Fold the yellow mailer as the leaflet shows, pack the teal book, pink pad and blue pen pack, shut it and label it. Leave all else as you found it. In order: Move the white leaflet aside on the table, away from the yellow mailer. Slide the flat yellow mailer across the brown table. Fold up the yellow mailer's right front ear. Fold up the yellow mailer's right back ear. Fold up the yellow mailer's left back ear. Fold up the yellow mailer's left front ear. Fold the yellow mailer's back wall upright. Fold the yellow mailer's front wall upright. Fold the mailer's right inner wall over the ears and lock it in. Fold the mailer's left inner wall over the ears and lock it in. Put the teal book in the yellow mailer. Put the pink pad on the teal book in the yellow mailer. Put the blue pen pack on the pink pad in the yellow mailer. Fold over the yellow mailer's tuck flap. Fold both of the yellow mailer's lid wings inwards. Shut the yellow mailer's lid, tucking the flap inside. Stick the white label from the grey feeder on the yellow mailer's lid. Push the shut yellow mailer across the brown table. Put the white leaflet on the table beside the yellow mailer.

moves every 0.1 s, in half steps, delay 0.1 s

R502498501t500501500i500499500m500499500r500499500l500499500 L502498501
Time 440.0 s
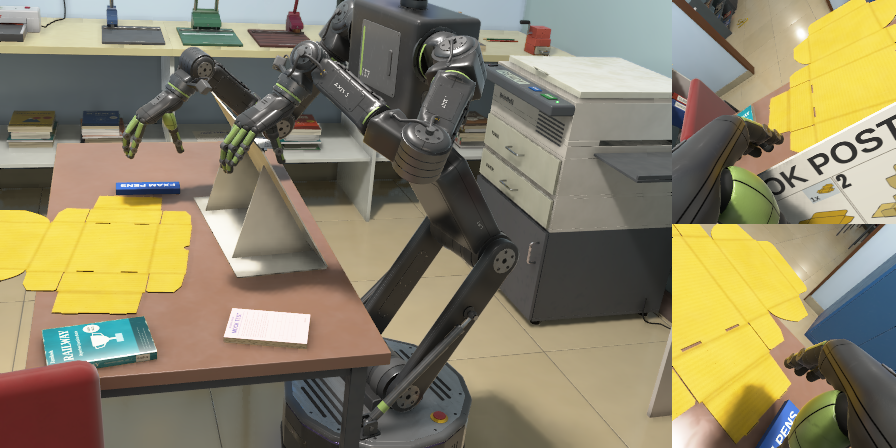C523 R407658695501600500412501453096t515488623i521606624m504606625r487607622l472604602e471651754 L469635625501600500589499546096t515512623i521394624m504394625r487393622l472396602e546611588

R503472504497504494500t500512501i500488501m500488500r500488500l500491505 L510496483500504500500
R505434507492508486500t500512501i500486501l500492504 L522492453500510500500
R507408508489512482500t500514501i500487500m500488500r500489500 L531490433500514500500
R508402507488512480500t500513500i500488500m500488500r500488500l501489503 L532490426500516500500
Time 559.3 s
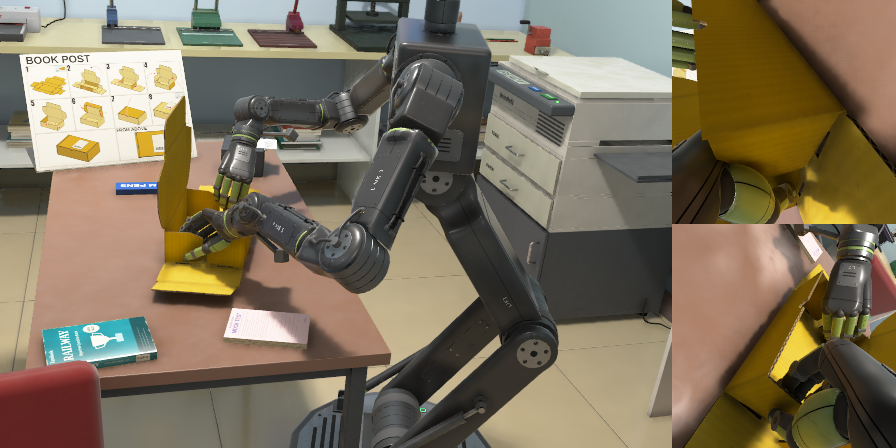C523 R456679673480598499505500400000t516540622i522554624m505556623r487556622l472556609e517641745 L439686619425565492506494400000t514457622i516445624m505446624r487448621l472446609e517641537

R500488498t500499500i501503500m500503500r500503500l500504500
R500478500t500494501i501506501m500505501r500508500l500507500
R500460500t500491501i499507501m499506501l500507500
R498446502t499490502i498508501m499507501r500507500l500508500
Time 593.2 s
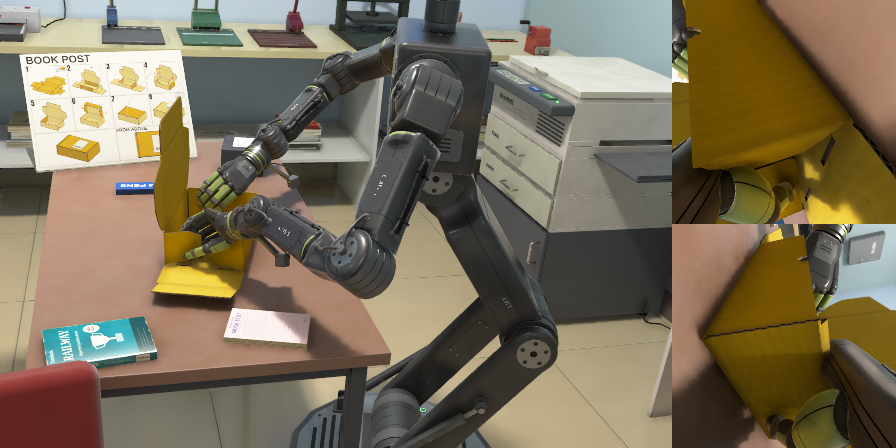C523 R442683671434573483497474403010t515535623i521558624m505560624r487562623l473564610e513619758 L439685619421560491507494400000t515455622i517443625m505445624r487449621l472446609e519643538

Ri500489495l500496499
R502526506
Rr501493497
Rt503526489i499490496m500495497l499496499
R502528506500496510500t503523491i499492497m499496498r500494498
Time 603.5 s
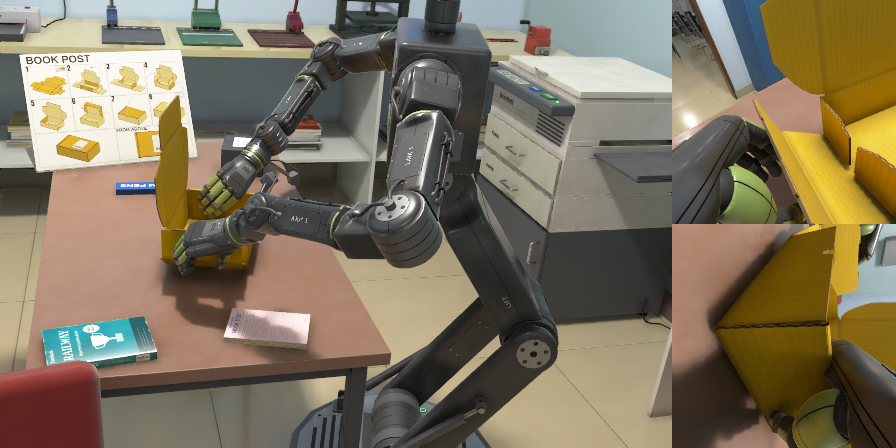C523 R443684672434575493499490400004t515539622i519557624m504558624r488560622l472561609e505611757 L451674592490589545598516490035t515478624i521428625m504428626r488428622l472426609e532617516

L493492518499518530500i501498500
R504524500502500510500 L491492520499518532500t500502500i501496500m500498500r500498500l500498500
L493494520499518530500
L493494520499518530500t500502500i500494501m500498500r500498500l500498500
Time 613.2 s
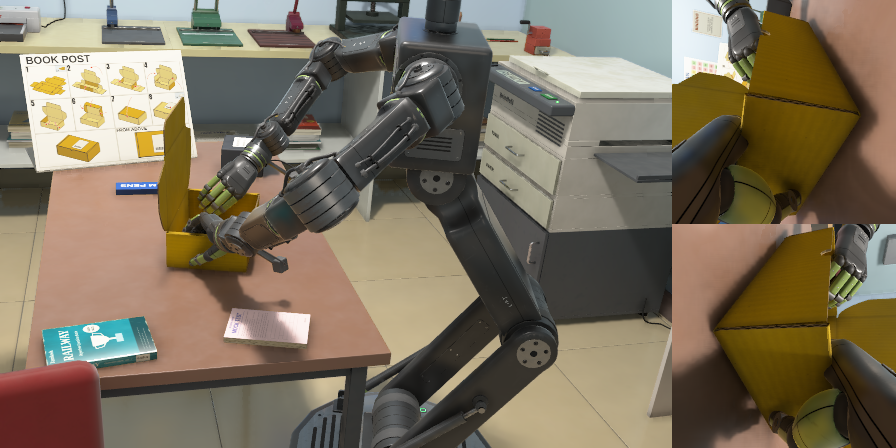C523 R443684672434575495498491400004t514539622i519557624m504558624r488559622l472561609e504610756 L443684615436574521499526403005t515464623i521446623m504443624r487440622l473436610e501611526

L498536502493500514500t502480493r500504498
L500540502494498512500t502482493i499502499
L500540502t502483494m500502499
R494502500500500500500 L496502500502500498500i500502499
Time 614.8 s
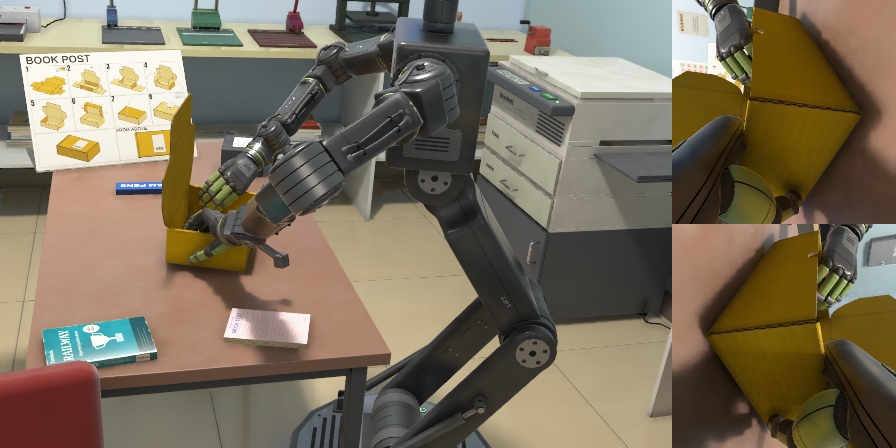C523 R443682673432573490499485401010t514535623i520559624m505561624r487562622l473564610e509613759 L443682615432572514499518402010t515466624i521442623m504440624r487438622l474435610e496604528

R502480494506500496500t501493500i500506500m500505500r500507500l500507500 L504480506494500498500t500506500i500494501m500494500r500494500l499493499
R504480494508500496500t501491501i501507501m500506501r500506500 L506480506494500496500t500507500i500493501m500494500l499494499
R504484496t501491501i502505501 L504484504494500496500t500507500i500494501l499497499
Rt500496501i502503501 Lt500503500i500496501m500498501
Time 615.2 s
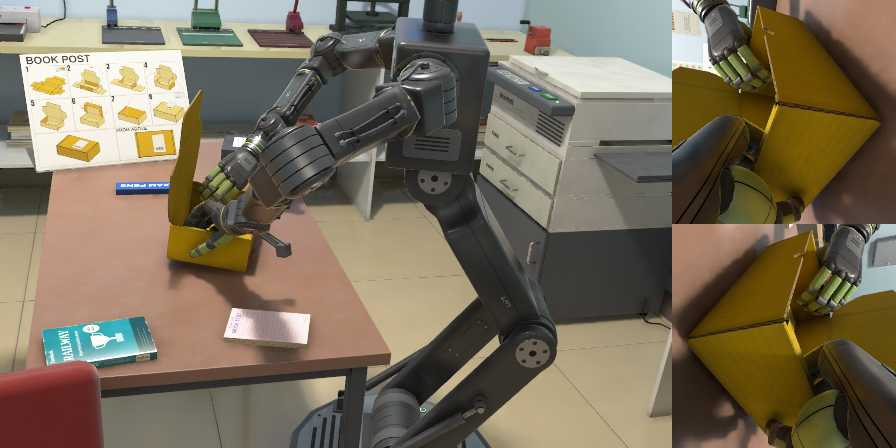C523 R444678671434575492499488401022t515528623i519565625m505566624r487568622l473570610e505607758 L444679616433573511499514401022t515473624i521436624m504434625r487432622l473428609e493598530

Rt500500501m499501500 Ll500501500
R502498502502500500500 Lt500499500
Li500499500
hold
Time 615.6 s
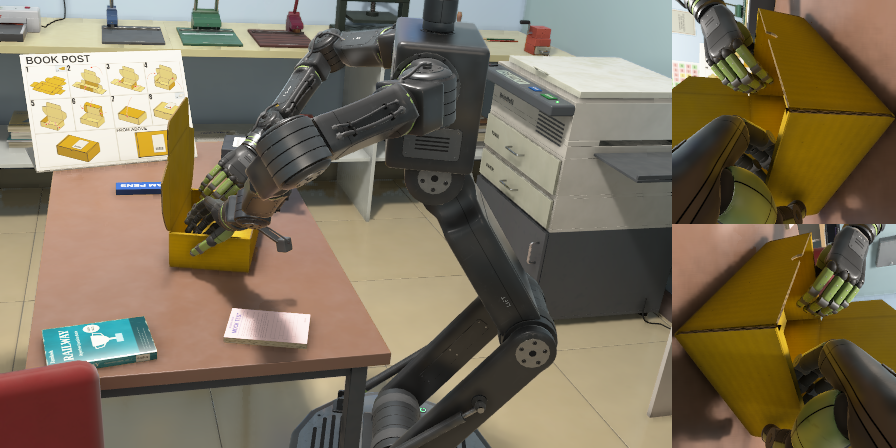C523 R444677672435575493499489401028t515525625i521568625m504568625r488569622l473571610e504605758 L444678616434574510499512401028t515475624i521432625m504432626r487431622l473429609e491596531

R502500500
hold
hold
L504498496
L504496496
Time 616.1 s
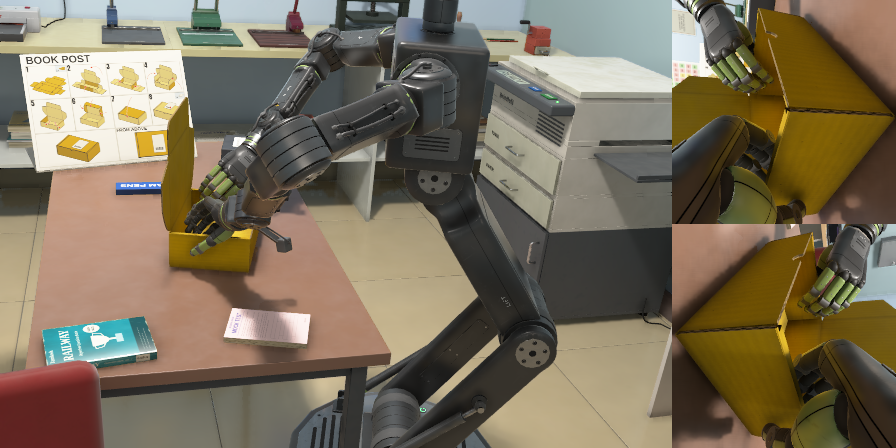C523 R444678671435575493499490401028t515525625i521568625m504568625r488569622l473571610e504605758 L444678616434574510499512401028t515475624i521432625m504432626r487431622l473429609e491596531

hold
hold
hold
R510474500502506492500t500498500i500503500m500502500r500502500l500502500 L508476502496494492500t500502500i500498500m500497499r500498500l500498500
R516452501505512486500t500495500i500505500m500505500r500504500l500504500 L516454503493488484500t500504500i500495500m500495499r500496500l500496500e477432515
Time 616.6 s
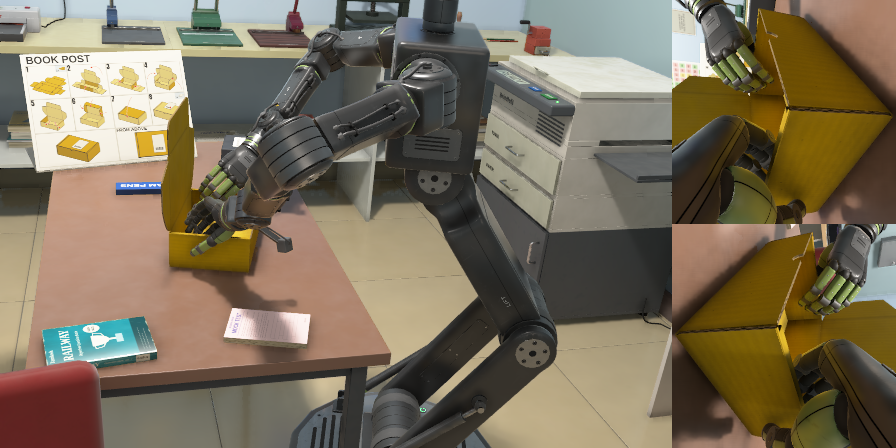C523 R444678671435575493499490401028t515525625i521568625m504568625r488569622l473571610e504605758 L444678615434574510499512401028t515475624i521432625m504432626r487431622l473429609e492596530

R520442503507516484500 L520444501491486482500i500496500m500496500
R522446503507516482500t500495500i500504500m500505500r500504499l499504500 L522446501489486480500t500505500i500495500m500495500r500496500l499495500e487424517
R520446501507514482500i500503500 L520446501489486480500i500497500e489424522
R518450501507514484500r500502500 L518452501491488482500m500498500l500498500e491428524
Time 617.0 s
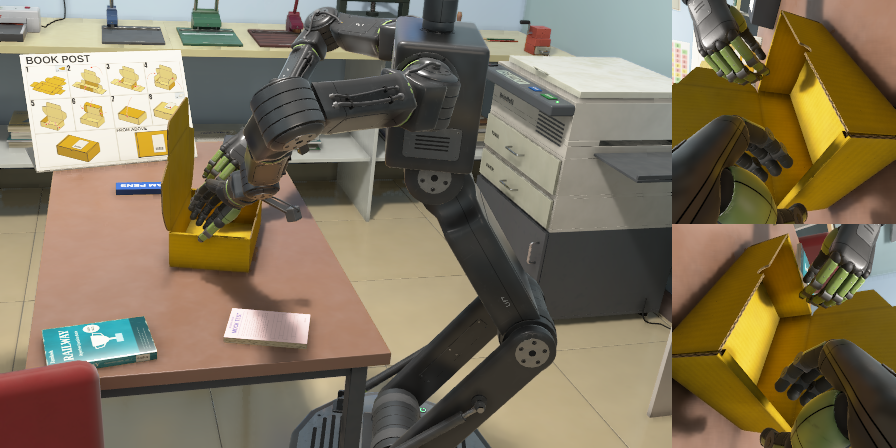C523 R448667672444582502488495401038t515520625i521573626m504574625r488573622l473576610e500590757 L448668615443582499509505401037t515479624i521427625m504427625r487426622l473424609e488580533

R512466502506510490500 L512468500494492488500e497452514
L506488500498496494500e498482506
R502498500500500498500 L502498500
hold
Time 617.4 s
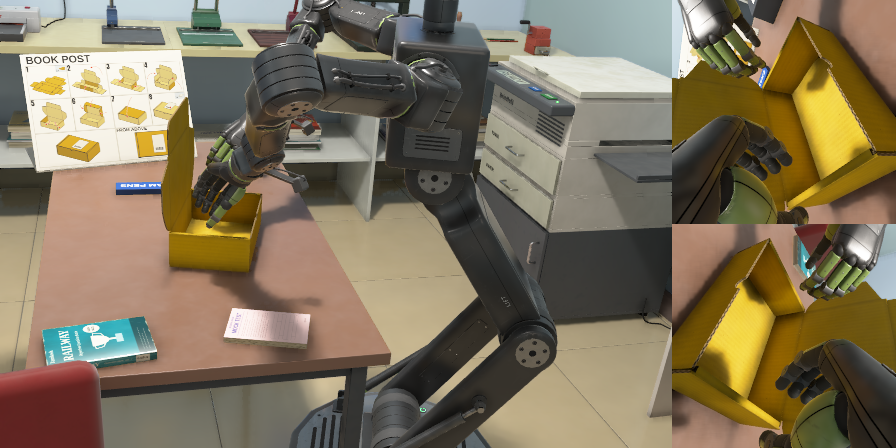C523 R450661673451586509481500402042t515519625i521575626m504575625r488575622l472577610e498580755 L450661615451587492516500401041t515481624i521425625m504425625r487425622l473422609e487570536

hold
R502498500
hold
R504498500
R506496502
hold
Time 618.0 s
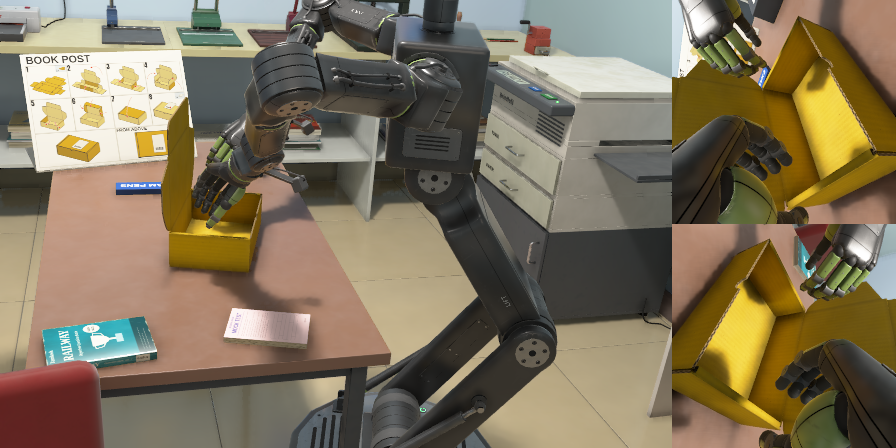C523 R451661673451587509481500402042t515519625i521575626m504575625r488575622l472577610e498580755 L450661615451587492516500401041t515481624i521425625m504425625r487425622l473422609e487570536

hold
hold
Lt500501500i500498500
Lt500512501i500484499m499492500r500496500
Lt500531498i500467494m499476498r500483499l499491499
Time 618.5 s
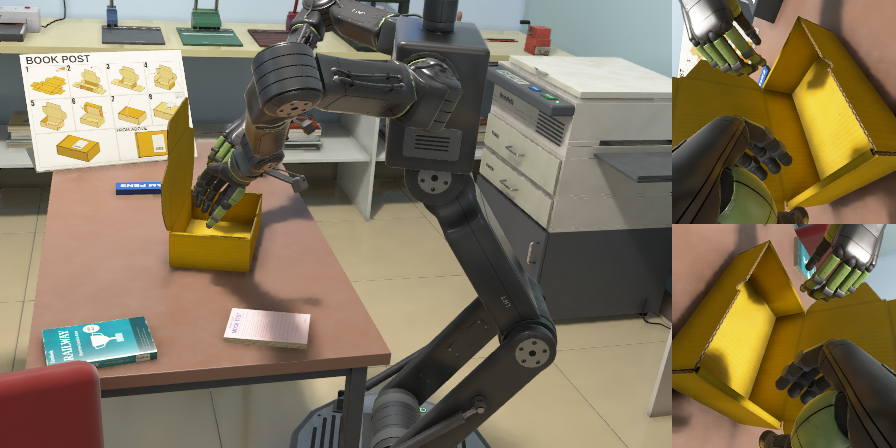C523 R451660673451587509481499402042t515519625i521575626m504575625r488575622l472577610e499580756 L450661615451587492516500401042t515482624i521424625m504425625r487425622l473422609e487570536

Lt500544489i500459488m500458491r500469496l498478495
Lt499539484i500466485m500460487r501460489l497467487
Lt500525484i500478487m500470485r501465486l498469482
Lt501511491l500478483
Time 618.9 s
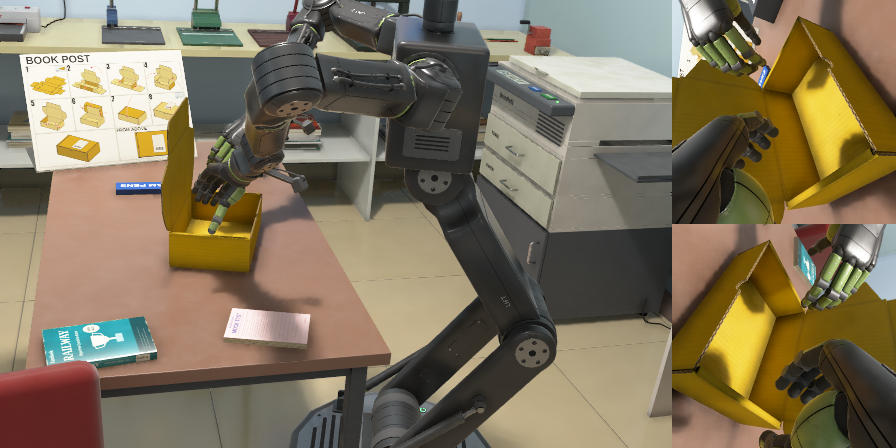C523 R451660673451587509481499402042t515519625i521575626m504575625r488575622l472577610e499580755 L450661615451587492516500401096t515525616i521381614m504385618r487393618l471400604e487570536

Li500495497r500489493
Lt500501498r500495496l499493492
Rt500499500i500502500
Rt500487501i500515499m500508500r500503500l500501500
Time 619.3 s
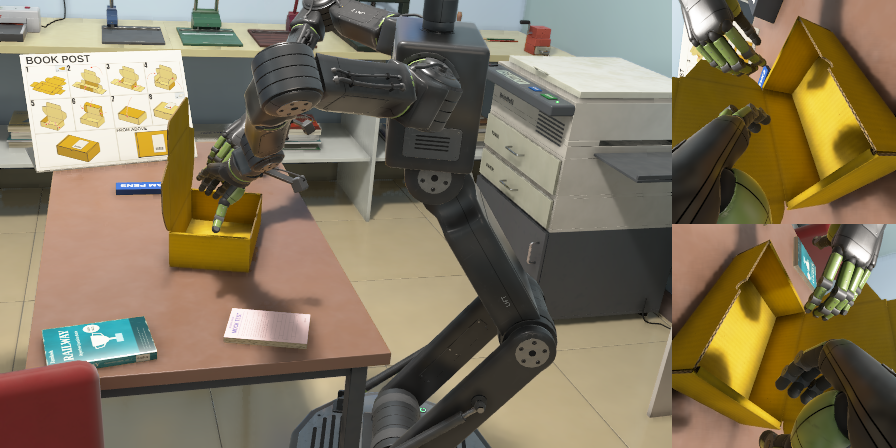C523 R451660673451587509481499402042t515519625i521575626m504575625r488575622l472577610e499580755 L450661615451587492516500401096t515536607i521370607m504370608r488371606l470377586e487570536

Rt499469498i500532494m500524498r500517499l499509498
Rt500456489i500541488m500541491r500533495l499523494
Rt499462484i500535485m500539487r500541488l497536484
Rt498476485i500522488m501530486r500535485l497533480
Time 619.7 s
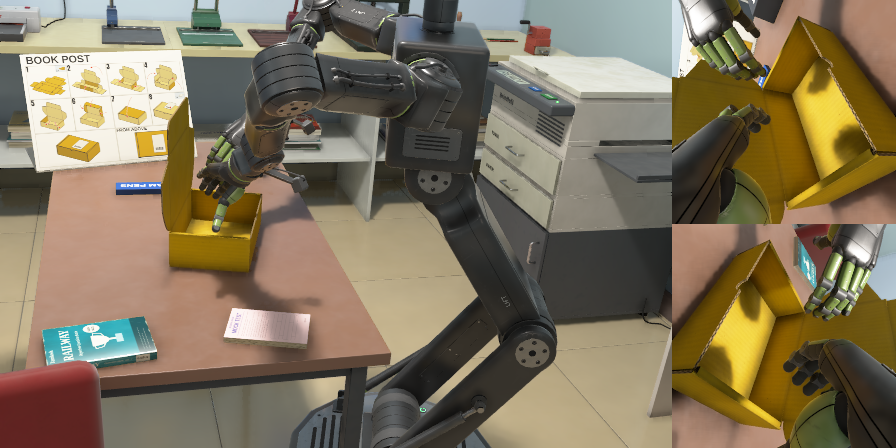C523 R451660673451587509481499402096t514489623i521606620m503600623r487593621l471588608e498580755 L450661615451587492516500401096t515536606i521370607m504370608r488370605l469375583e487570536

Rt500489490i500511492m501516490r500521489l500520484
Rt501495495i500505496r500511493l501509491
Rt502498497m500502498l501504495
R500498508t501499499l500503497 L503500486500500496500t500498502i500502501r500504503l501503504
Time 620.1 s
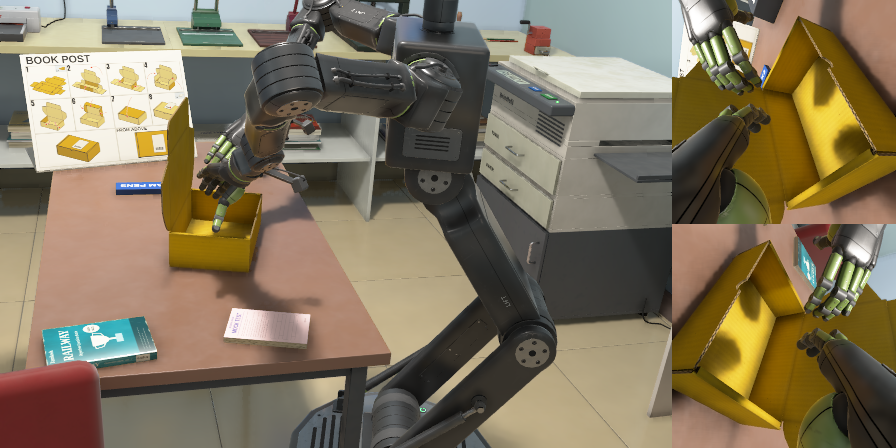C523 R451660673451587509481499402096t514464607i521629607m504630608r487629606l470621587e499580755 L450661615451587492516500401096t515536606i521370607m504370608r488370605l469375583e487570536

R499498522500498498500e508480506 L506506458502498488500t500494505i500505503m500502501e531502469
R499498536500498496500l500501499e514472509 L507512436503498482500t500497503i500501501m500500501e550510450
R499498536500498494500t500503503i500500501r500496504l501497503e518476511 L507512432505498480500t500496503i500503502m500502501r500503503l501503503e554516446
R499498530500498494500t500505503i500497502m500498501e514484509 L506508446505498484500t500501500i500502502m500502503l501503503e543514462
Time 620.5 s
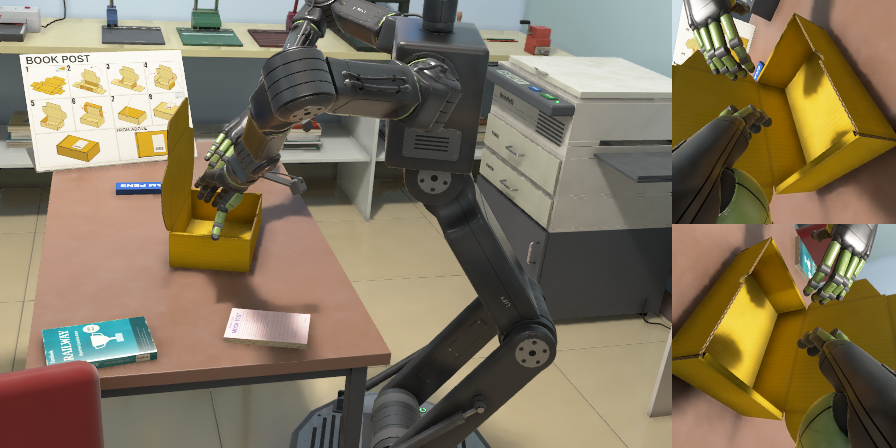C523 R450660678452587508482500402096t515464606i521630607m504630608r487631604l470624584e501577757 L451663607458590492517500401096t515532610i521373609m504371609r488373608l470378587e493571530

R499500526t500502502i500496503m500496503l500499502e510486506 L502506456503498486500t500498502i500504503m500504504r500503503e533512473
R499500526500498496500t500502502i500498502m500499501l500500501e508484504 L502508460502498488500t500498503i500503503m500504504e529512477
R499500526500498496500t500509506i499495503m500498501r500499500e506482502 L502506460502498488500t500497503i500501501e527512481
R499498524500498496500t500503503i500496504m500496504r500495504l501496504e506480500 L502506460502498488500t500496502i500502501m500502500r499503502l501502502e523512483
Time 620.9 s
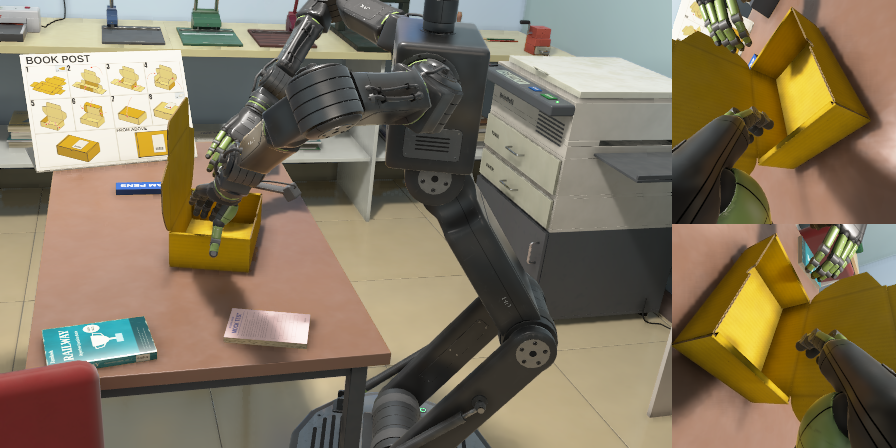C523 R450661684455589507484500401096t515468610i521627610m504628610r487627608l470622587e504572759 L452666595469595495519501402096t515530613i521377612m504375613r488377611l471381590e503575522

R499498524500498496500t500502502m500496504l501496504e504478498 L496506462502500488500t500499500i500504503m500504503
R499498526500500496500i500497503m500496504 L493506464504500488500t500498501i500501500m500501500
R499500526500500496500t500501501m500496503e502476494 L493506464504498488500t500491505i500504502m500502501
R499500526502498496500i500494504m500495504r500495504l500498502e508488504 L493506464502498490500t500501500i500501502m500502502l500501501
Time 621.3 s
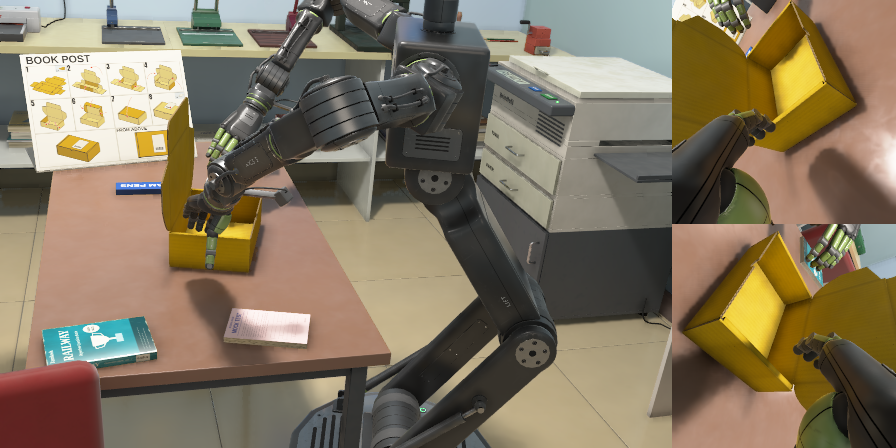C523 R450661689458590507485500401096t515472613i521622614m504624614r487622612l472616593e505569759 L451667588477597496520501402096t515527614i521379614m504378615r487379613l472383592e507578519

R499498528502498496500t500502502m500495504e512500510 L487504465502500490500t500502499i500499500m500500501e512528492
R499498526500498496500t500503502i500496503m500496503e508502506 L481504465502500488500t500495503i500503502m500503502e506530496
R497500524500498496500t500504502e521530523 L476506463502498488500t501500500i500501501m501500500e498526502
R497498528500496494500t500504502i500496503m500495503r500495503l500495504e533552535 L470506459504498488500t500501499m500501501e488520504
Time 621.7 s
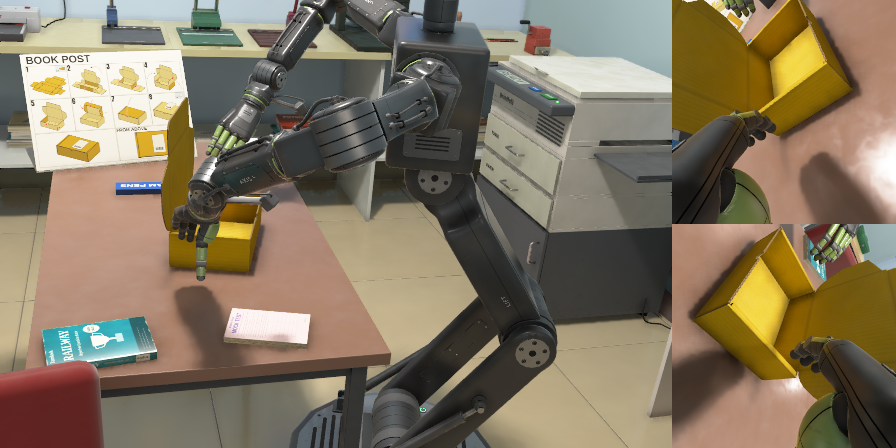C523 R449661695460592507486501401096t515474615i521617617m504618618r488618616l472614595e507568760 L448669580485599498521501402096t515525616i521380615m504379616r487379613l472383593e510584517

R496500542500496490500t500504502i500495503m500495503e539560536 L458508452503498486500
R494500550500496488500t500510506i500494503m500495503r500493504l500495503e535552529 L450510446503498484500
R492500550499494486500i500494503m500496503r500494503l500495504e519538515 L444510442503498482500
R490498546499492486500t500509504i500491504m500490503r500494502l500494504 L444510440503498482500
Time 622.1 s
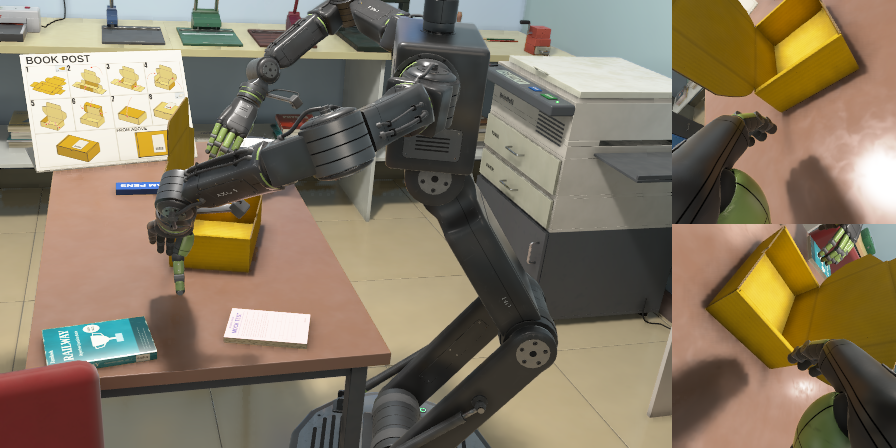C523 R448661702466594505488502401096t515480619i521611621m504612622r488612619l472609599e515579767 L440671570496600501522501402096t515525615i521381616m504380617r487379613l472384593e505588520

R490498542499494484500t500506502i500497502m500495502r500494501l500496503 L443510438503496482500e448538540
R490500540499494484500t500509502i500491502m500489501l500493504 L454510448503496486500e457544538
R488500539499492484500t500505502i500499501m500501501r500496500l500497501 L479506471
R487500537499492482500t500496499i500498500m500496500r500497500 L496498492498500498500
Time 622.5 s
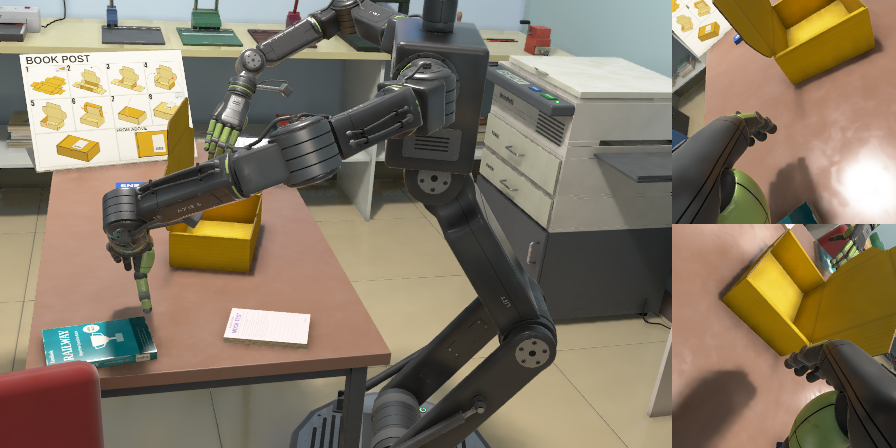C523 R445662713479598503494502400094t515493624i521601625m504602625r488604621l472601604e514583767 L428674558509599505524502403096t515526615i521381616m504380617r487379613l472384593e494596528

R489500534499494482500t500505500i500494500m500494500r500494500l500497502 L502496500
R489500532499494484500t500512500i500489500m500488500r500487500l500498502
R487500533499492484500i500491499m500489500
R487500535499492482500i500497499m500495500r500494500l500495502
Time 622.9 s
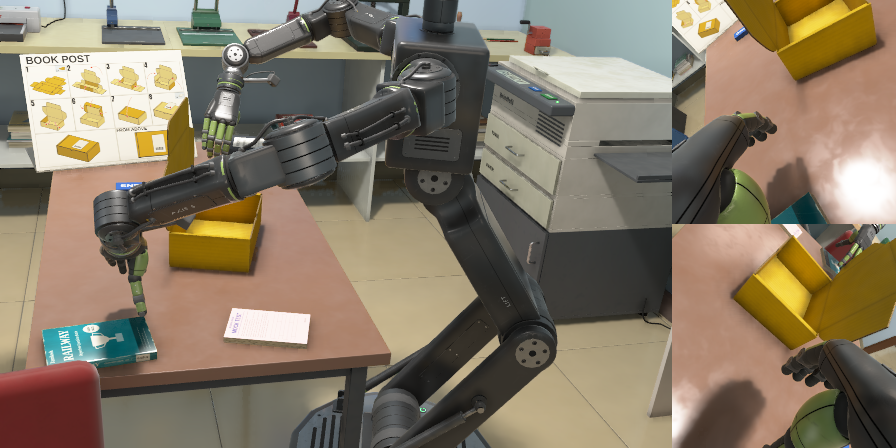C523 R443662719490599501499501400083t515497625i521595626m504596625r488596621l472599605e510585765 L428674557510599504524501403096t515526615i521381616m504380617r487379613l472384593e494595529

R485500535499492482500t500497499i500498500r500498500l500493503
R487500535499492482500t501506500i500492500m500496500
R487500535499492482500t500504500i500497500m500499500
R489500530499494484500t501514500i500494501m500497500
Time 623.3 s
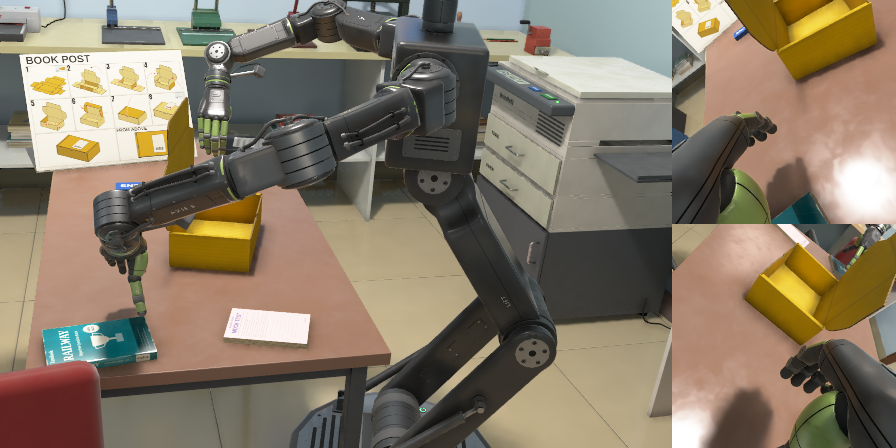C523 R440662726503600500506499400071t515503625i521589625m504590625r488589621l473591609e503588760 L428674557510599503524501403096t515526615i521381616m504380617r487379613l472384593e494595529

R495500516t500498499i500502500m499501500
Rt500496500
Rm500501500
hold
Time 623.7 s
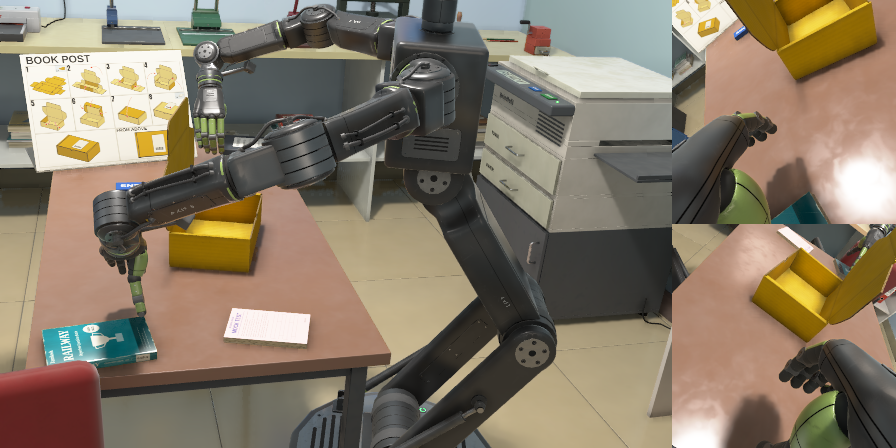C523 R439663730510599499508498400065t515508624i521587625m504588625r488589621l473591609e498590755 L428674557510599503524501403096t515526615i521381616m504380617r487379613l472384593e494595528

hold
hold
B505500505
B516500514
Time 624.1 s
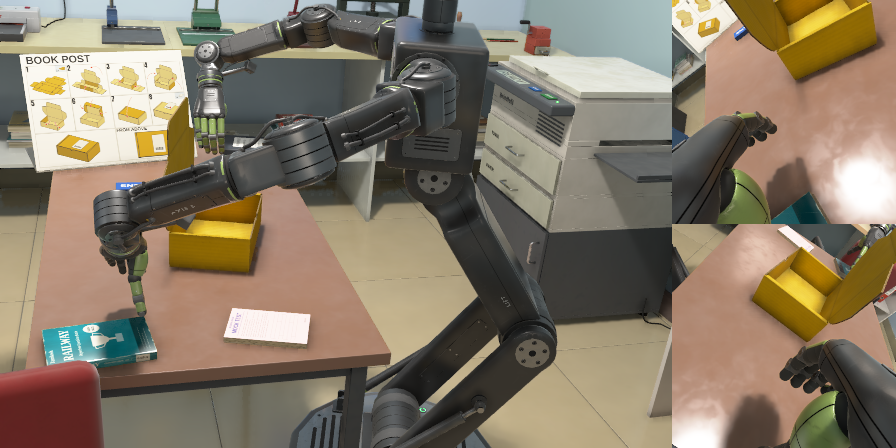C523 R439663730510599500508499400068t515505625i521588625m504589625r488589621l473591609e498590755 L428674557510599503524501403096t515526615i521381616m504380617r487379613l472384593e494595528

B529500525
R494502498500500498500 B539500533
B544500536
B542500534
